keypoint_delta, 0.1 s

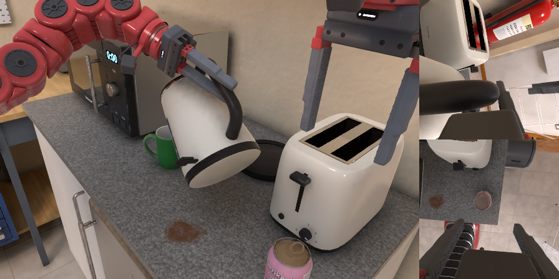R 154 167 304, 0 100 0, 65 0 -76, 80. L 35 198 514, 80 43 -41, 25 -87 -42, 23. Camera 490, 1 50 86, 100 -3 0

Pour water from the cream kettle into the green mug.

R499500500501499499501499499 L487511519500497505513459482
